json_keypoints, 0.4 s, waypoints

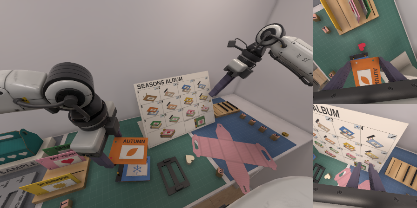R 441 -489 1001, 31 23 -92, 20 -96 -18, 24. L 399 0 930, 17 -6 -98, 88 -44 18, 90. Base. Head -26 36. Camera 149 -38 1264, 73 -35 -58, -43 -90 0
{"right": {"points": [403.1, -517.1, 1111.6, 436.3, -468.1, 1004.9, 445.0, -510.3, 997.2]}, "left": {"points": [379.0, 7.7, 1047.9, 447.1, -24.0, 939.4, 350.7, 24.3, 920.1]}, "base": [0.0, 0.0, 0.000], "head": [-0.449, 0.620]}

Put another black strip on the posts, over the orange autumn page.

{"right": {"points": [402.5, -625.3, 1049.8, 457.2, -599.4, 944.0, 456.6, -643.1, 942.0]}, "left": {"points": [380.4, -16.0, 1001.1, 429.2, -38.0, 881.8, 334.3, 4.9, 880.5]}, "base": [-0.1, 0.0, 0.000]}
